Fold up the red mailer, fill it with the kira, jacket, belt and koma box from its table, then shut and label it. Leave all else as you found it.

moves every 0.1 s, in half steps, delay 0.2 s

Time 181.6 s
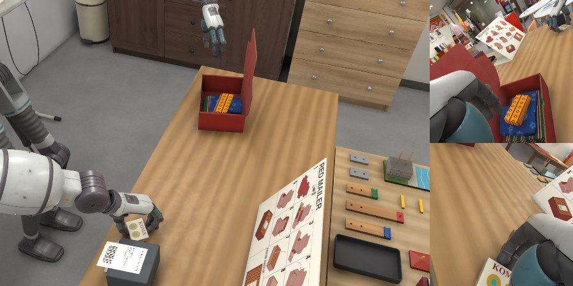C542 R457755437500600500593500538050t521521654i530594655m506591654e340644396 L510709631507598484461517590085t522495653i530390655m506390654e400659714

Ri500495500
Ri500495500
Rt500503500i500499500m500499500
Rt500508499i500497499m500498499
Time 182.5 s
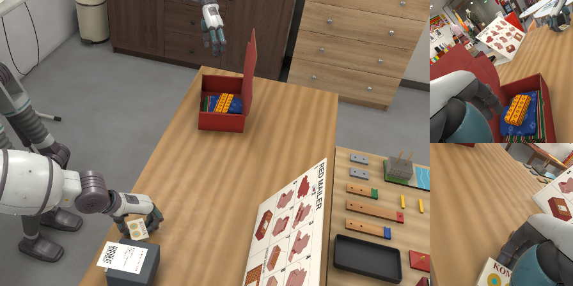C542 R458755437501600500593499538046t521524653i530591655m506590654e340644396 L510709631507598484461517590085t522495653i530390655m506390654e399659714

R498486499
R498464499
R500424500e480466491
R502396504e474458489
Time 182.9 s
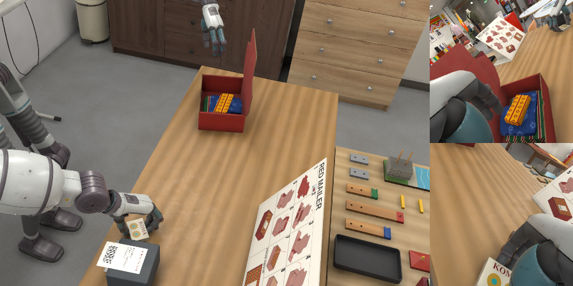C542 R457754437500600500593500538046t521524653i529590655m506590654e340644396 L510710631507598484461517590085t522495653i530390655m506390654e399659715

R514384526500504500500e486462493
R528398555500508500500e511474498
R545430587500512500500
R557466607499516502500
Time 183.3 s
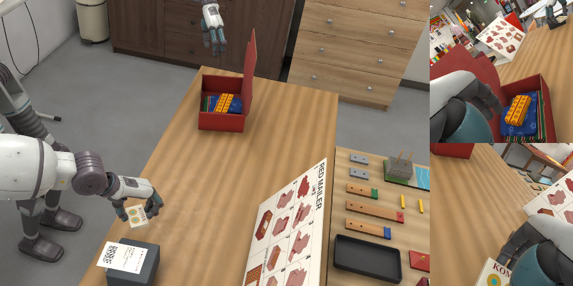C542 R458736439500600500593500537046t521524653i530590655m506590654e336637394 L510709631507598484461517590085t522495653i530390655m506390654e400659714

R564488619500518500500
R564492622500516500500e599528532
R563492621500516500500e603528537
R563492621499518497500e608530545
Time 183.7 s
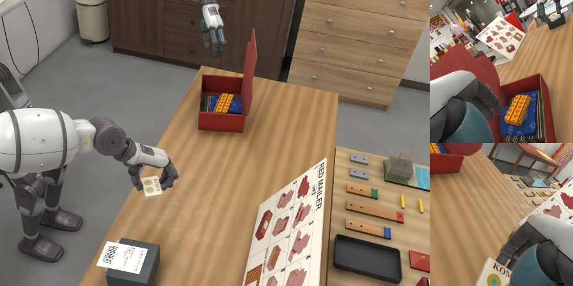C542 R469726459500600500596500527046t521524653i530590655m506590654e349638397 L510709631507598484461517590085t522495653i530390655m506390654e400659715

R562496622499518497500e606534554
R562494622499516497500e606532561
R563492621500516500500e608530569
R560498621500516500500e608532576
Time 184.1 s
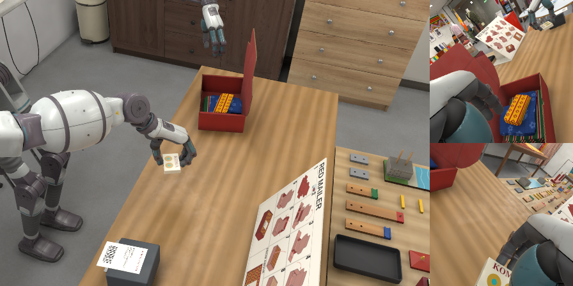C542 R481725483500600500599500515046t521524653i530590655m506590654e370644406 L510710631507599484461517590085t522495653i530390655m506390654e400659715

R563494621498516499500e605528584
R563492621499518497500e602522592
R563494621499518497500e597522598
R560494621499516497500e591520604
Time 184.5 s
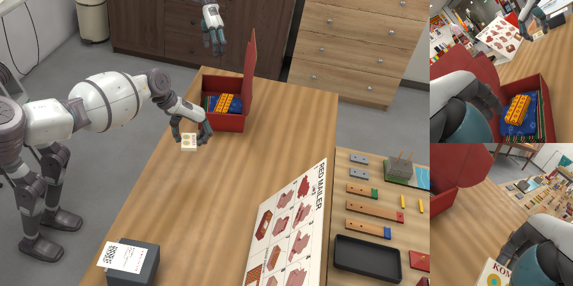C542 R494723508499600500600501504046t521524653i530590655m506590654e392650421 L510709631507599484461517590085t522495653i530390655m506390654e400659715

R556496623501516496500e583520608
R553498624502516494500e574520611
R547502627502516489500e566524613
R543504629503516488500e556526613
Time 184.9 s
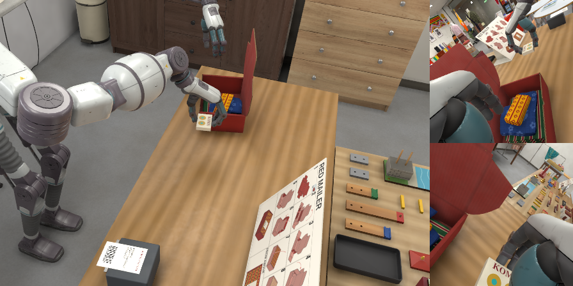C542 R506722533501600500600499492046t521524653i530590655m506590654e411654442 L510709631507599484461517590085t522495653i530390655m506390654e400659714

R537508630504516483500e547530615
R537510627505514482500e539530616
R531524621505514482500e532534616
R529544607503512485500e521538611
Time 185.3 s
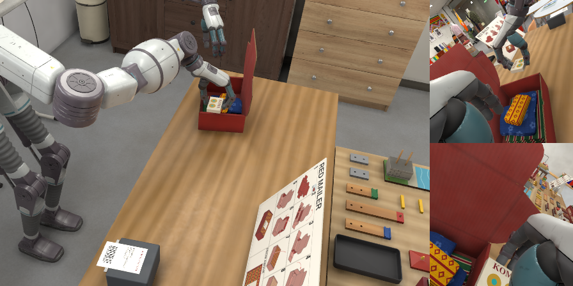C542 R516723559508600502598493480046t521524653i530590655m506590654e423659466 L510709631507599484461517590085t522495653i530390655m506390654e400659714

R516570569502508489500e505544578
R508582527e491542542
R501574498e488536514
R499550494
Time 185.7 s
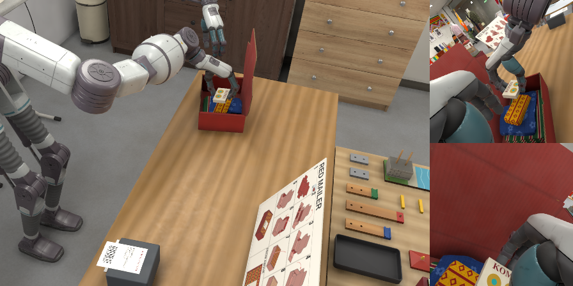C542 R522730581517598504595484471046t521524653i530590655m506590654e427666488 L510710632507598484461517590085t522495653i530390655m506390654e400659714

R498524496
hold
hold
hold
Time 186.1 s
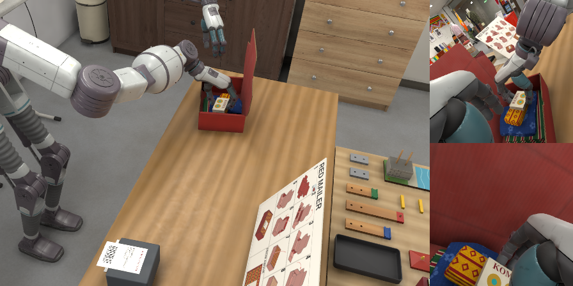C542 R522741581518598504594484471046t521524653i530590655m506590654e425672490 L510709631507598484461517590085t522495653i530390655m506390654e400659715

R499502497
hold
R499502497
R501502498
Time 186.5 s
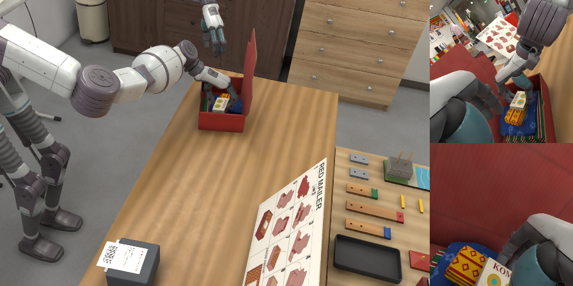C542 R522741581519598504594483471046t521524653i530590655m506590654e425672490 L510709631507598484461517590085t522495653i530390655m506390654e400659715

R501502498t501507499
R501502498
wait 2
Rt500503500i500498500m500499500
Rt499500500i500499500m500499500
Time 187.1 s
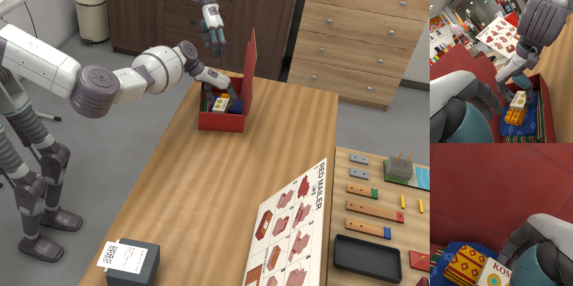C542 R522742580518598504594484471045t522524653i530590655m506590654e425672489 L510709631507598484461517590085t522495653i530390655m506390654e400659715

Rt500499500i500501500m500501500
hold
Rt500499500i500501500m500502500
Rt500499500i500502500m500502500
Rt500495500i500506500m500505500
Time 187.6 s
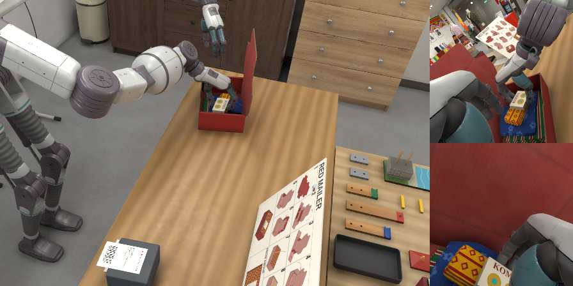C542 R522742580518598504594484471048t522522653i530591655m506591654e425672489 L510709631507598484461517590085t522495653i530390655m506390654e400659715

Rt500494500i500508500m500507500
Rt500496500i500506500
hold
hold
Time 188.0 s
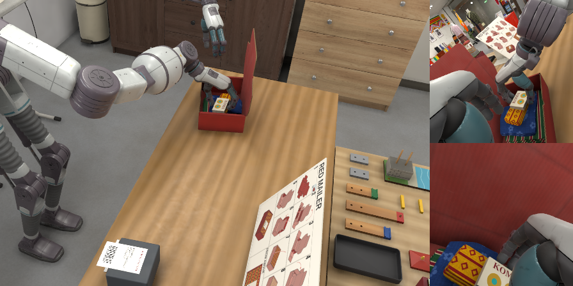C542 R522742580518598504594483471057t521518653i530596655m506596654e425672489 L510709631507598484461517590085t522495653i530390655m506390654e400659715

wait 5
R501500503
hold
hold
hold
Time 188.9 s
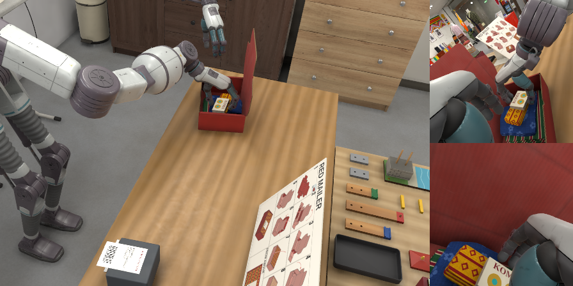C542 R522742581518598504594483471061t521517653i530599655m506599654e425672489 L510709631507598484461517590085t522495653i530390655m506390654e400659715

R500482500t500504500i500498500m500498500 L495498494
R498462499t500507500i500495500m500495500 L490496486500498500500
R491430499i500491500m500492500e510466482 L487494484
R481410492t500505500i500495500m500495500e511456469 L487496484500496500500
R464408468497494501500t500504500i500495500m500495500e501454438 L485496480500496500500
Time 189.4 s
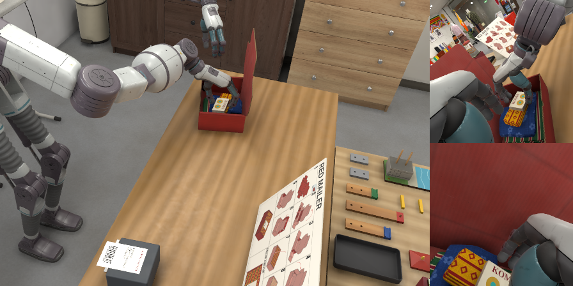C542 R522738581519598504594483471057t522520653i530597655m506597654e425671489 L509709630507598484460517590085t522495653i530390655m506390654e399658715

R446430437497490501500i500496500m500496500e485466405 L479496474500496500500
R435452412497488501500t500500499i500498500m500499500e469474382 L475492469500494500500
R428466400497486501500t500504499i500496499m500498499e458476374 L473490465500494500500
R426476396496484502500t500502500i500499500m500499500e446478373 L470490462500494500500
